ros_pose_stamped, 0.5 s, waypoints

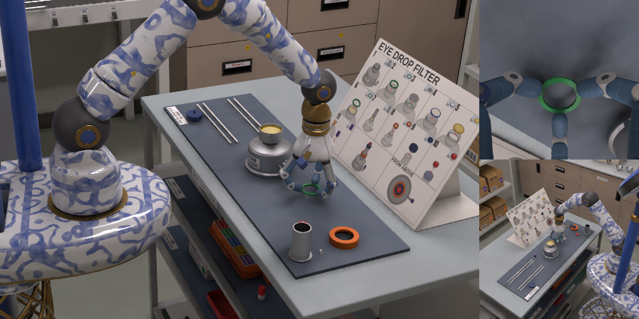R 547 65 21, 1 0 -100, -47 88 0, 40, tips 0 -28 133, 24 14 133, -24 15 133. Base. Camera 103 -1398 949, 16 86 -49, 98 -17 2
pose: {position: {x: 0.5473, y: 0.0648, z: 0.0212}, orientation: {x: -0.242, y: 0.970, z: -0.001, w: 0.004}}
gripper: {position: 0.0397}
thumb: {thumb_x: 0.0000, thumb_y: -0.0276, thumb_z: 0.1335}
index: {index_x: 0.0244, index_y: 0.0140, index_z: 0.1328}
middle: {middle_x: -0.0238, middle_y: 0.0145, middle_z: 0.1330}
base: {forward: 0.0000, left: 0.0000, turn_left: 0.000}

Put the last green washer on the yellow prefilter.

pose: {position: {x: 0.5289, y: 0.0996, z: 0.1015}, orientation: {x: -0.242, y: 0.970, z: -0.001, w: 0.003}}
gripper: {position: 0.0249}
thumb: {thumb_x: 0.0000, thumb_y: -0.0217, thumb_z: 0.1301}
index: {index_x: 0.0173, index_y: 0.0100, index_z: 0.1287}
middle: {middle_x: -0.0169, middle_y: 0.0094, middle_z: 0.1289}
base: {forward: -0.0001, left: 0.0002, turn_left: 0.000}
